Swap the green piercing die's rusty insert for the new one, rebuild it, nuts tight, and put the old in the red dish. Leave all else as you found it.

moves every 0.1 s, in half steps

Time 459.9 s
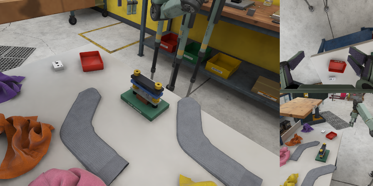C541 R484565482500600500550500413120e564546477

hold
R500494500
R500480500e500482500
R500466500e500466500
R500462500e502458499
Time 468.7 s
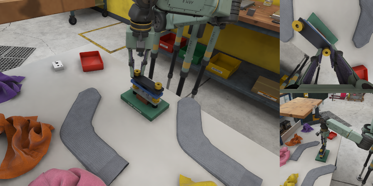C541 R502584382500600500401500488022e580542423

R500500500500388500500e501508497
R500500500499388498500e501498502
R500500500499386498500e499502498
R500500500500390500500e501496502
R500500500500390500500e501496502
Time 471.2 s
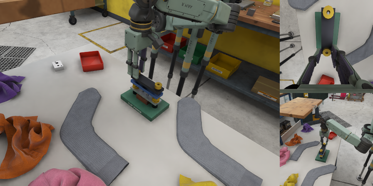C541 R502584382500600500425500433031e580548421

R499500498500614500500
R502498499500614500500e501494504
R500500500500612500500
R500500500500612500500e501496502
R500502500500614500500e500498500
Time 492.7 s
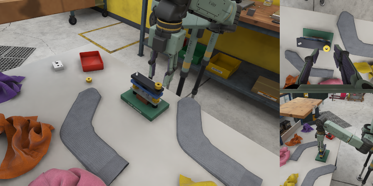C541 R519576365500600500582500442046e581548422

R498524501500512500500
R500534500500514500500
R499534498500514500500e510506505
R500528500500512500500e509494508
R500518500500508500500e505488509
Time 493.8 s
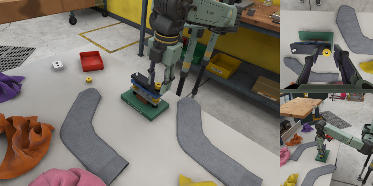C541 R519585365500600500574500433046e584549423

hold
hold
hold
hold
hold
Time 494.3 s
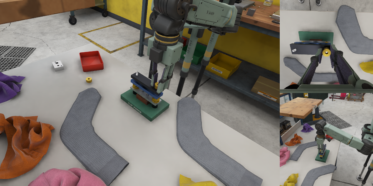C541 R519585365500600500574500432023e584549423

hold
R498500501500494500500
R498500501500456500500
R500500500500416500500
R500500500500392500500
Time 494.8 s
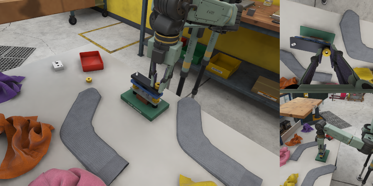C541 R519585364500600500590500456022e584547423

R500500500500386500500
R500500500500388500500e496468514
R500500500500388500500e499482509
R500500500500388500500e501496502
R498500501500388500500
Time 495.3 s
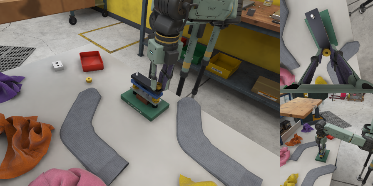C541 R519585364500600500586500551022e583543425

R498500501500386500500e499504498
R498500501500386500500
R498500501500388500500e501498502
R498500501500388500500e501504497
R498500501500388500500
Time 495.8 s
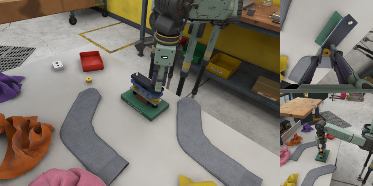C541 R520585364500600500503500600022e583542426

R498500501500388500500e499502498
R498500501500388500500e499504498
R498500501500386500500e499502498
R498500501500388500500e499506496
R498500501500390500500
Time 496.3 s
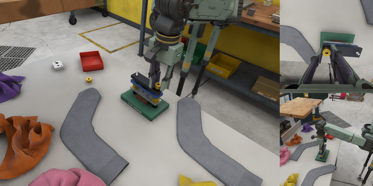C541 R520585364500600500417500556022e584543426

R498500501500390500500e499504498
R498500501500386500500e499504496
R498500501500388500500
R498500501500388500500e499502498
R498500501500386500500
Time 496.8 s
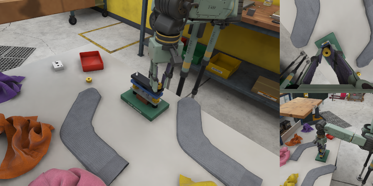C541 R520585365500600500407500462022e584542426

R498500501500386500500e497496499
R498500501500386500500e499504496
R498500501500388500500
R498500501500386500500e499508496
R498500501500386500500
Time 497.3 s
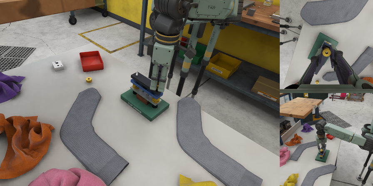C541 R520584365500600500483500402022e583542426

R497500499500388500500e497498499
R498500501500394500500e498494501
R498500501500432500500
R500500500500474500500
hold
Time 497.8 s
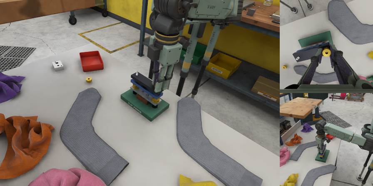C541 R519584365500600500550500414022e583541426

R500500500500500500500
R498500501500500500510
R498500501500500500509
hold
hold
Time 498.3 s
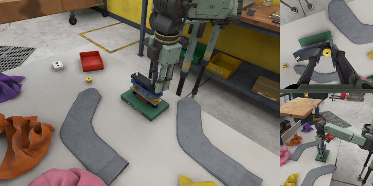C541 R519584365500600500551500414031e583541426

R502500499500508500500
R502500499500544500500
R500500500500584500500
R500500500500608500500
R500500500500614500500
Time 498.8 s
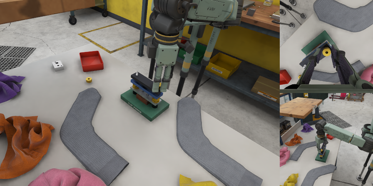C541 R519584365500600500503500400031e584545425

R502500499500612500500
R502500499500614500500
R500502500500612500500e499504498
R500502500500612500500
R500500500500612500500e499502498
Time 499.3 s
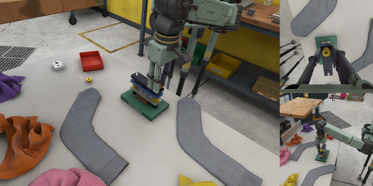C541 R519585365500600500418500443031e584548423

R500500500500614500500e498494501
R500500500500612500500
R502500499500612500500e499504498
R501500497500612500500e498494501
R499500498500612500500
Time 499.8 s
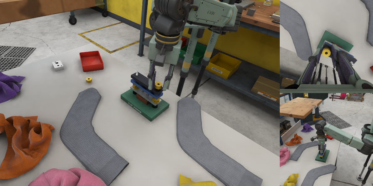C541 R520585364500600500408500538031e584548423

R500498500500612500500e499504498
R500500500500612500500e501496502
R500500500500612500500
R498500501500612500500
R497502499500612500500e501498502
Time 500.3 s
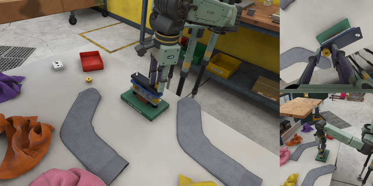C541 R520584364500600500482500598031e583549422

R498500501500612500500
R500498500500614500500e500502500
R500500500501614502500e501496502
R500502500500612500500
R501500502500614500500e499504498
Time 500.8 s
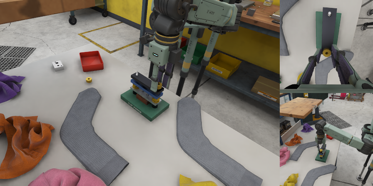C541 R519584364500600500573500569031e584548423

R500500500500612500500e498494501
R500500500500610500500e499492503
R500498500500612500500
R500500500500612500500
R500500500500612500500e499504496
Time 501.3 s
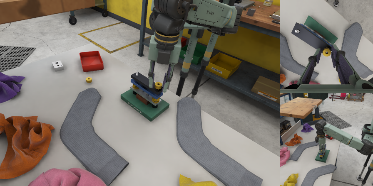C541 R519584364500600500597500476031e583550422

R501500502500606500500e501490504
R501500502500570500500
hold
hold
R500500500500500500500
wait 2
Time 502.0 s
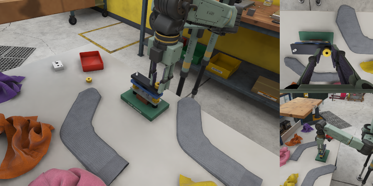C541 R519585365500600500573500432031e584549423

R500500500500500500487
hold
hold
hold
hold
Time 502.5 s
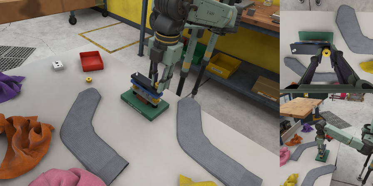C541 R520585364500600500573500432023e584550423

hold
R498500501500492500500
R498498501500456500500
R498498501500414500500
R498498501500392500500
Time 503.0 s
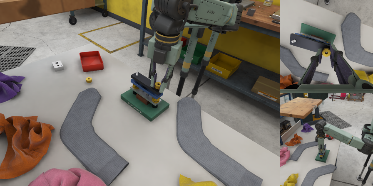C541 R520585364500600500594500466022e584548423

R498498501500388500500
R498498501500386500500e496466512
R498498501500388500500
R498498501500386500500e496492501
R497498499500386500500
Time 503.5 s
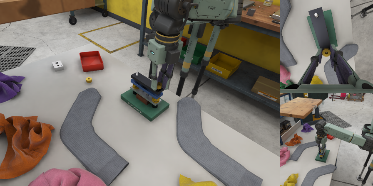C541 R520585364500600500580500561022e583542426

R497498499500388500500e498510494
R498498501500388500500
R498498501500388500500e498496501
R498498501500386500500e499504496
R499498498500388500500
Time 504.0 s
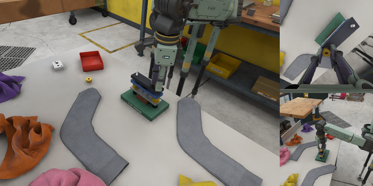C541 R520584364500600500493500600022e583543425

R500498500500388500500e499500498
R500498500500386500500e499502498
R500498500500388500500
R500498500500388500500e499502498
R500498500500388500500
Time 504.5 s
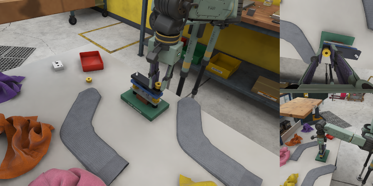C541 R520584364500600500412500548022e583542426

R500498500500388500500e498496501
R500498500500386500500e499504498
R500498500500386500500
R498498501500388500500e499506496
R498498501500386500500
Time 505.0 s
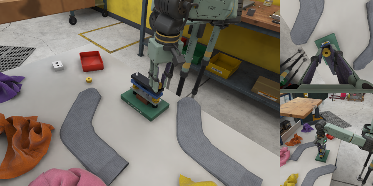C541 R520584364500600500412500452022e583542426

R498498501500388500500e501498502
R500498500500386500500e499504496
R498498501500388500500
R498498501500386500500e498494501
R498498501500388500500e500500500
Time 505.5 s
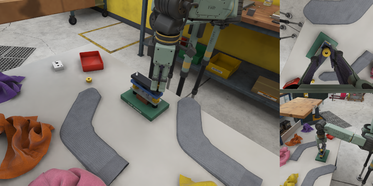C541 R520584364500600500493500400022e583542426

R498498501500386500500
R498498501500396500500e498496501
R498500501500432500500
R498500501500472500500
hold
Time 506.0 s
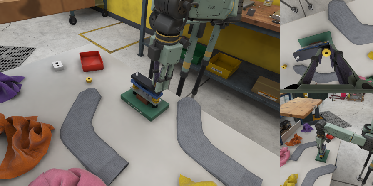C541 R520584364500600500551500414022e583541426

hold
R498500501500502500510
R498500501500502500509
hold
hold
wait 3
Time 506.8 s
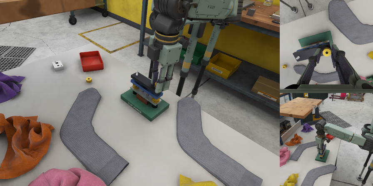C541 R519584365500600500551500414032e583541426

hold
R502500499500506500500
R502500499500544500500
R500500500500586500500
R500500500500606500500
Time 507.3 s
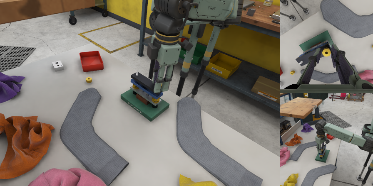C541 R519584365500600500523500403031e583543425

R500500500500610500500e502532487
R503500501500614500500
R502500499500612500500e498510494
R500500500499614498500e498496501
R500500500500614500500
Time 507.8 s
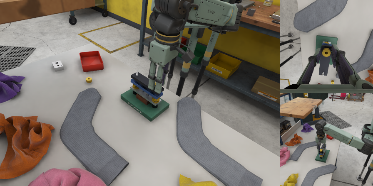C541 R520584364500600500432500427031e584548423

R500500500500614500500e500500500
R501500497500612500500e499492503
R500498500500612500500
R500500500500612500500e499502498
R500502500500614500500e501498502
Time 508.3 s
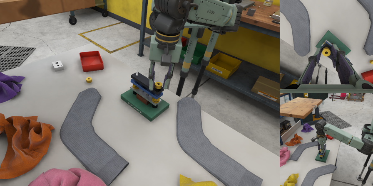C541 R520584364500600500402500518031e584548423

R500500500500612500500
R500500500500610500500e500500500
R499500498500614500500e501494502
R500500500500614500500
R500500500500612500500e498510494
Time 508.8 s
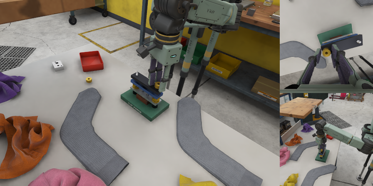C541 R520584364500600500462500593031e584548423

R497502499500612500500e498498501
R498500501500610500500
R500498500500614500500e499502498
R500500500500614500500e501494502
R500500500500612500500
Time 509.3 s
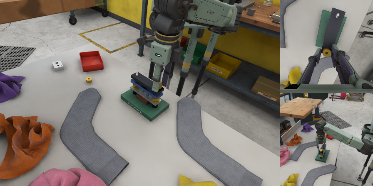C541 R519584364500600500557500582031e583548423

R501500502502612499500e499504498
R500500500502612499500e499494503
R498500501500614500500
R500500500500610500500
R500500500500610500500e499504498
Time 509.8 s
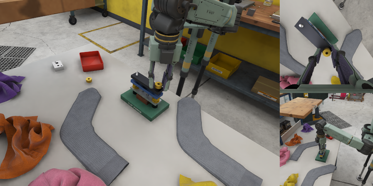C541 R519584364500600500600500496031e583550422

R500500500500612500500e502490506
R501498502500608500500
R500500500500568500500
R500502500500528500500
hold
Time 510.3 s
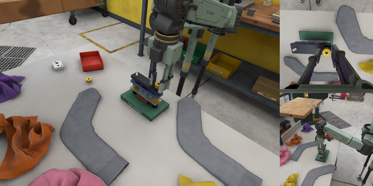C541 R519584364500600500574500433031e583550422

hold
R500500500500500500487
hold
hold
hold
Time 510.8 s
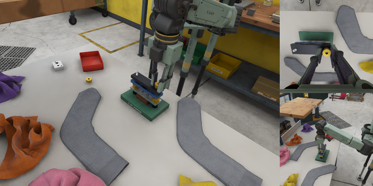C541 R520584365500600500574500432023e584550422

hold
hold
R498500501500492500500
R498500501500454500500
R498500501500414500500
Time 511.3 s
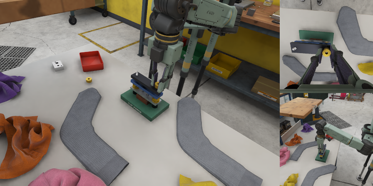C541 R519584365500600500581500441022e584549423

R499500498500392500500
R499500498500390500500e498470511
R500500500500388500500
R500500500500388500500
R500500500500386500500e499494503
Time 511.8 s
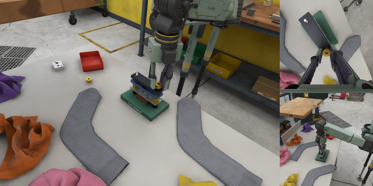C541 R519584364500600500594500534022e583542425

R500500500500386500500
R500500500500386500500e501498502
R500500500500388500500e501504497
R500500500500388500500
R500500500500388500500e501506497
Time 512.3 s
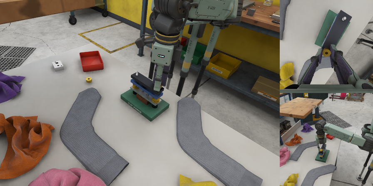C541 R520584364500600500522500598022e583542425

R500500500500388500500
R500500500500388500500e500500500
R500500500500386500500e502506499
R500500500500386500500
R500500500500388500500e500500500
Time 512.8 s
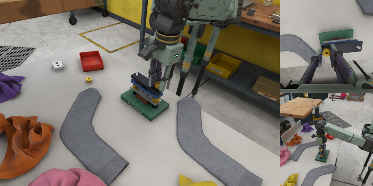C541 R520584364500600500430500571022e583542425

R501500502500388500500e502504499
R501500502500388500500
R500500500500386500500e499502498
R500500500500386500500e499502498
R500500500500386500500e500498500
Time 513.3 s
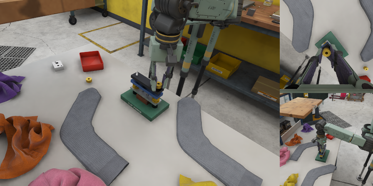C541 R520584364500600500402500480022e583543425

R500500500500386500500e499500498
R498500501500386500500
R498500501500386500500e499508496
R498498501500386500500e499504498
R500498500500388500500e498498501
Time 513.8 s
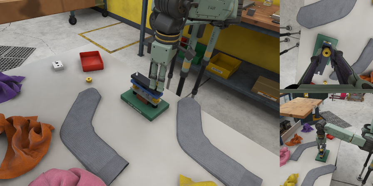C541 R520584365500600500464500407022e583543425

R500496500500388500500e497488503
R500498500500388500500e498496501
R500498500500396500500e499504496
R500498500500432500500
hold
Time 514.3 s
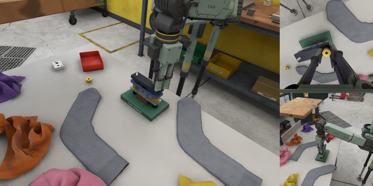C541 R519583365500600500549500413022e583542426

R500500500
R500500500500500500500
hold
R500498500
R500484500
R501470496500506500500e491502492
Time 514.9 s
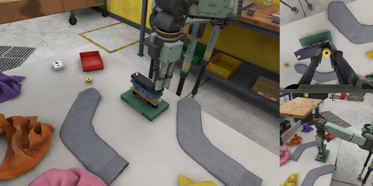C541 R520581364500600500550500414022e583541426

R502466470500534500500e478512478
R505476441500564500500e460518463
R507506420500582500500
R508538413499584498500
R508566417497582499500
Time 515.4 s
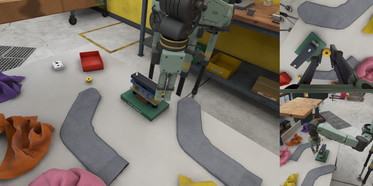C541 R521582348500600501493501400022e573547417

R507582426498580501500
R507594439498580501500
R506600449498578501500
R504594467497568499500
R502580480497552499500
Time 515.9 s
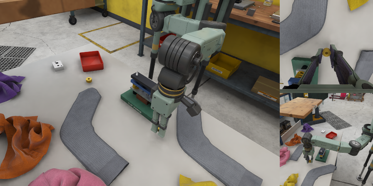C541 R522605335500600501434501424022e568560411

R499556492498530501500
R499536498
R500516500
hold
hold
R500502500500500500513
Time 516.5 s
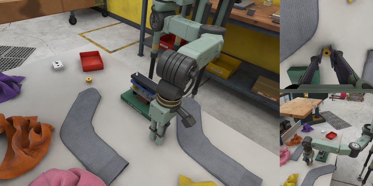C541 R522611334500600500428500430022e569564411

hold
hold
hold
hold
hold
R500490500
